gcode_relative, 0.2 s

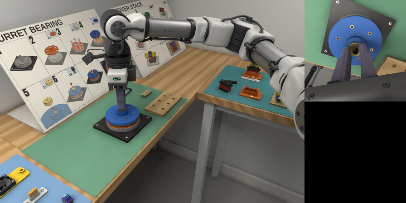R 720 2 77, 0 0 -100, 59 -81 0, 16. Base. Camera 311 434 453, 48 -69 -53, -82 -57 0

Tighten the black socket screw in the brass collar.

G91 G1 X0.0 Y-0.2 Z-0.3 A0.0 B0.0 C0.2 S0.0
